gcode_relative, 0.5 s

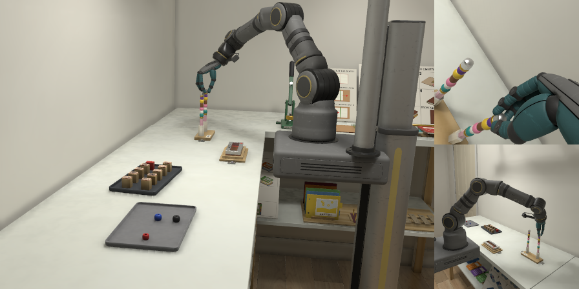R 444 -333 973, 0 0 -100, 96 29 0, 5, tips 12 30 104, 21 46 105, 5 48 105. Base. Camera 181 1403 1174, 12 -97 -23, -99 -13 3

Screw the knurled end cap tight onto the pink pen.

G91 G1 X0.9 Y1.3 Z-0.7 A0.1 B0.3 C-52.1 S0.0
M100 (thumb) 0.2 1.1 -0.3
M100 (index) -0.4 -1.2 -0.5
M100 (middle) 0.2 -3.6 -1.6
